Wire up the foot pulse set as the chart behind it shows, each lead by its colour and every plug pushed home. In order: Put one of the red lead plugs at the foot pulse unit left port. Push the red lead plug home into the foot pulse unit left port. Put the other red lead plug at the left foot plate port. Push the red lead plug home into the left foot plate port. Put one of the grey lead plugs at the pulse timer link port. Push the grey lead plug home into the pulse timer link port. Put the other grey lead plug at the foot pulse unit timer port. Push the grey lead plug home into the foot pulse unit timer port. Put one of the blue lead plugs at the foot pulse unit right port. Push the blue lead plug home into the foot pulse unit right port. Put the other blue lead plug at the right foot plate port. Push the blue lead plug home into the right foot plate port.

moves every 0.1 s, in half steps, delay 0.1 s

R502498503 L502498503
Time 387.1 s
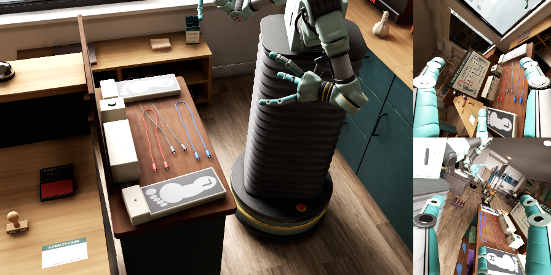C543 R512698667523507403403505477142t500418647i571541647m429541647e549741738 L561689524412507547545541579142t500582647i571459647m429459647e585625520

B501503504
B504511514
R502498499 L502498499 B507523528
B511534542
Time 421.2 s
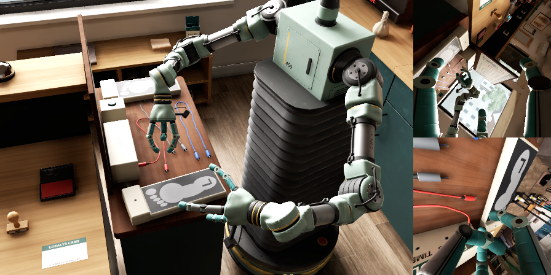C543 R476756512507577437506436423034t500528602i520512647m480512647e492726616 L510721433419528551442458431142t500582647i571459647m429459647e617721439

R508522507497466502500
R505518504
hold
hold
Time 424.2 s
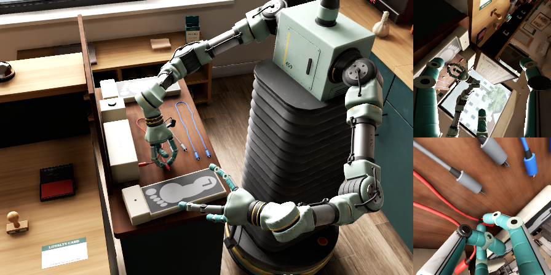C543 R477775514522591465548458423019t500528602i511504643m488505643e492724600 L510721433419528551442458431142t500582647i571459647m429459647e617721439

R501498504i485498492
Rt500500498i485500492m514498492
Rt500500497
hold
hold
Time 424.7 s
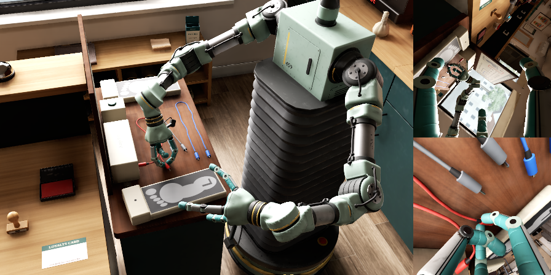C543 R477775514522591465548458423018t500528600i510501642m488503643e492724600 L510721433419528551442458431142t500582647i571459647m429459647e617721439

hold
R507480502500498503500
R513462500500494507500
R525442494502486519500
R536432488503476530500
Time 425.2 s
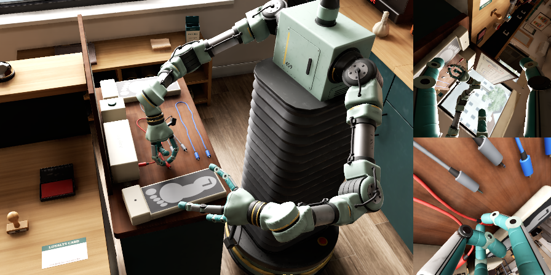C543 R478772514521591465550459423018t500528600i510501642m488503643e492723600 L510721433419528551441458431142t500582647i571459647m429459647e617721439

R541428482504466542500
R545430477504460549500
R541436472505456554500
R539442469506456555500e501472454
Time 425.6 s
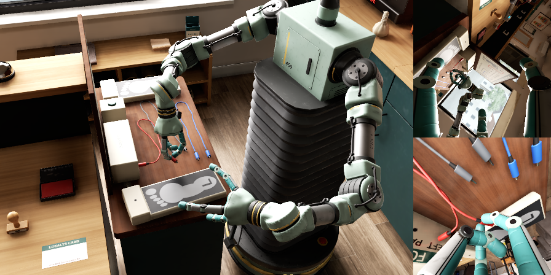C543 R483762511506595469570474433017t500528600i510501642m488503642e490717599 L511721433419528551442457431142t500582647i571459647m429459647e617721439

R532448466506456555500
R527452463505456556500
R517456460505454556500
R511460457505454556500
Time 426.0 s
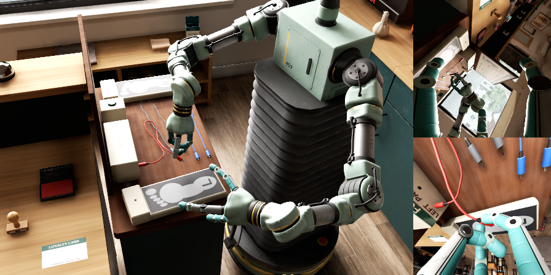C543 R487754505485594471588500452017t500528600i510502642m488503642e490713592 L510721433419528551442458431142t500582647i571459647m429459647e617721439

R504466455505454556500
R498470454505456556500
R491474452505456556500
R483478450505456556500
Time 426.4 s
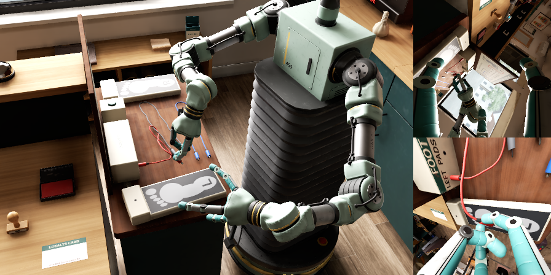C543 R487749497464588467593528475017t500528600i510502642m488503642e491710585 L510721433419528551442458431142t500582647i571459647m429459647e617721439

R475482449505456556500
R469488445505456556500
R462492446505456556500
R455496443505456556500
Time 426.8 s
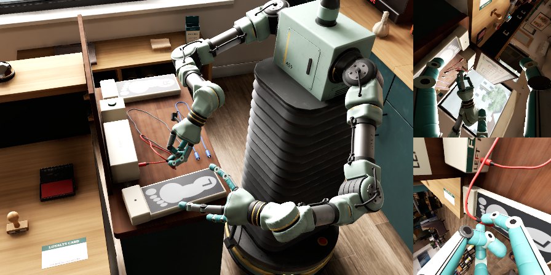C543 R483747488448575459583556497017t500528600i510502642m488503642e493711580 L510721433419528551442458431142t500582647i571459647m429459647e617721439

R448500444505456556500
R441504441505456556500
R436510441505456554500
R430516443505458554500
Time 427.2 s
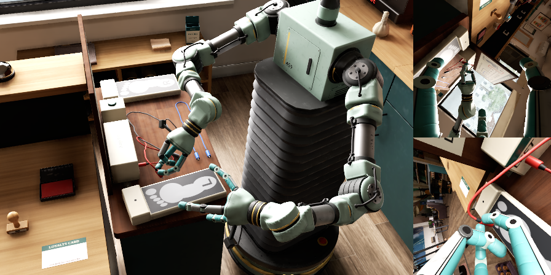C543 R474747479439560448562577516018t500528600i510502642m488503642e494711578 L510721433419528551442458431142t500582647i571459647m429459647e617721439

R431520447504460549500
R433526453503464545500
R445530463501474532500
R458532474500484520500
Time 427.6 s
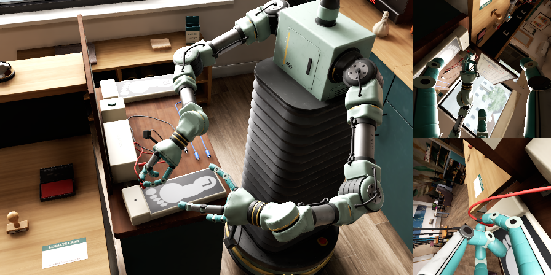C543 R463750469437545437535589529018t500528600i510502642m488503642e495711577 L510721433419528551442458431142t500582647i571459647m429459647e617721439

R475524486
R486512495
hold
hold
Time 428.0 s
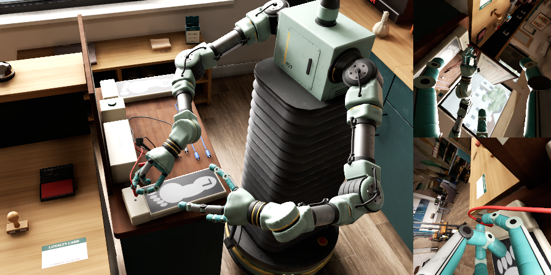C543 R459754466438541434528591530018t500528600i510502642m488503642e497713574 L510721433419528551442458431142t500582647i571459647m429459647e617721439

hold
hold
hold
hold
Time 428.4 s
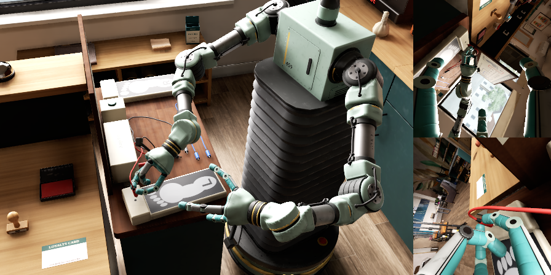C543 R459754466438541434528591530017t500528600i509502642m488503642e497713574 L510721433419528551442458431142t500582647i571459647m429459647e617721439

hold
R501502502496500511500
R501506502492500519500
R501510502492500519500
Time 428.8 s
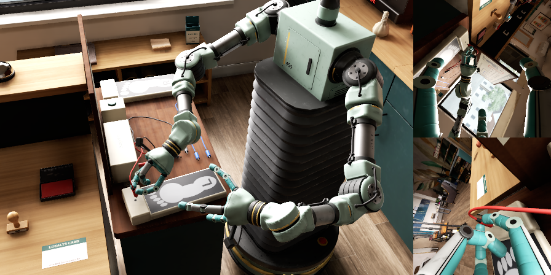C543 R459755466437539433526592529017t500528600i509502642m488503642e497713574 L510721433419528551442458431142t500582647i571459647m429459647e617721439

R500510503
R501510504
R501510504
R502510503
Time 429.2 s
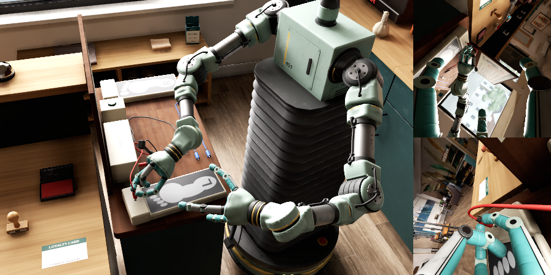C543 R458757466434533432520594527017t500528600i509502642m488503642e499718574 L510721433419528551442458431142t500582647i571459647m429459647e617721439

R502512503
R502514503
R501516504
R504518505
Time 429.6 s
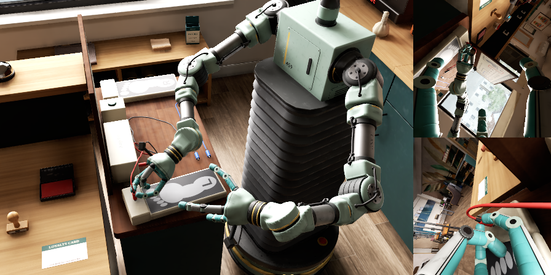C543 R458758466434532432519595526017t500528600i510501642m489502641e499719574 L510721433419528551442457431142t500582647i571459647m429459647e617721439

R504518505
R502514503
hold
R501500502
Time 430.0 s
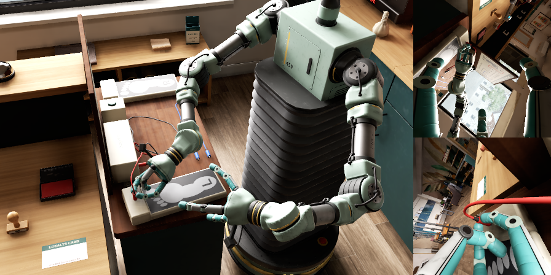C543 R459760466434532432519595526017t500528600i510500641m489498640e500720574 L511721433419528551442457431142t500582647i571459647m429459647e616721439

R502494503
R502492503
hold
hold
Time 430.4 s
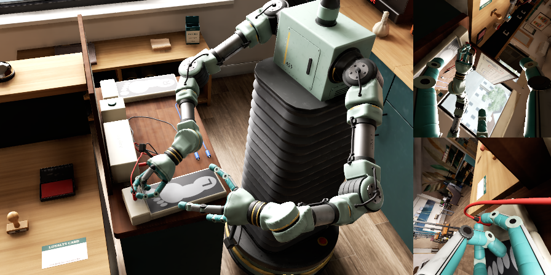C543 R459760466434533432519594526017t500528600i510500641m489499641e500720574 L510721433419528551441458431142t500582647i571459647m429459647e616721439

hold
hold
hold
hold
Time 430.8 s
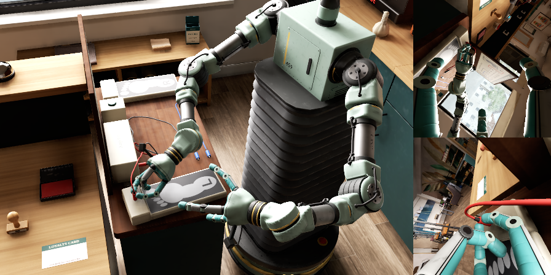C543 R459760466434533432519594527017t500528600i510501642m489500641e500720574 L510721433419528551442457431142t500582647i571459647m429459647e617721439

Rt500500501i504503499m494504500
Ri507504499m493504499
Rt500500502
Rt500500502i507503499m493504499
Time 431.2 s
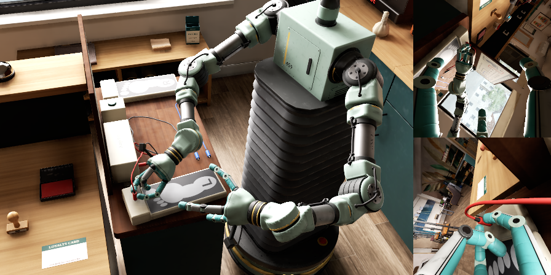C543 R459760466434533432520594527023t500528600i514504641m484503640e500720574 L510721433419528551442458431142t500582647i571459647m429459647e617721439

Rt500500501i506505502m493505503
Rt500500498i503505504m498505504
Ri498503503m503503503
Ri497501503m504502503
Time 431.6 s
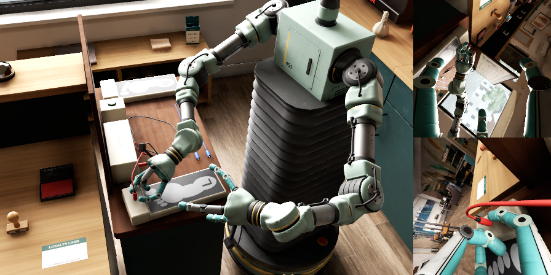C543 R459760466434533432520594527033t500528601i520509643m479509643e500720574 L510721433419528551442458431142t500582647i571459647m429459647e617721439

Ri499501503
Rm501501502
Rt500500501m500501502
hold
Rt500500502
Rt500500502
R501494504
R501484504
